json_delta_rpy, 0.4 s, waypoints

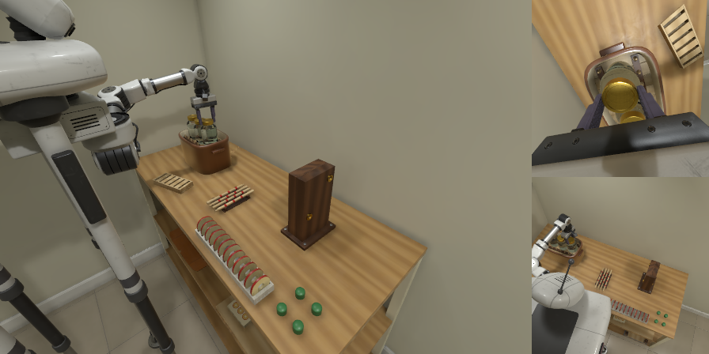R 726 251 1062, 0 0 -100, -97 23 0, 57. Base. Camera 73 -779 1456, 61 60 -53, 68 -73 -4

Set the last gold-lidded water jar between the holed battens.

{"arm": {"position": {"x": -0.5, "y": -0.3, "z": -14.8}, "rotation": {"roll": -0.1, "pitch": 0.0, "yaw": 0.0}, "grip": 0.43}, "base": {"forward": 0.0, "left": -0.1, "turn_left": 0.0}}
